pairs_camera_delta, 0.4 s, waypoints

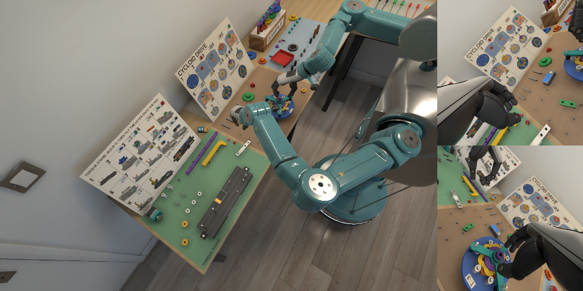R 286 -227 986, 11 46 88, -94 -23 24, 35, tips 15 21 124, 24 72 126, 6 72 126. L 94 -85 917, 13 47 87, 62 64 -45, 16, tips 15 -31 125, 24 -63 126, 7 -63 126. Base. Camera 916, -13 -47 -87

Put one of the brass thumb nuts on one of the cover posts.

R: position x=+49 y=-6 z=-25 rotation rx=-4.2 ry=-13.1 rz=-26.2 grip=+1 thumb thumb_x=+0 thumb_y=+0 thumb_z=+0 index index_x=+0 index_y=+1 index_z=+0 middle middle_x=+0 middle_y=+0 middle_z=+0 | L: position x=+0 y=+0 z=+0 thumb thumb_x=+0 thumb_y=+1 thumb_z=+0 index index_x=+0 index_y=+0 index_z=+0 middle middle_x=+0 middle_y=+0 middle_z=+0 | base forward=+0 left=+0 turn_left=+0.0
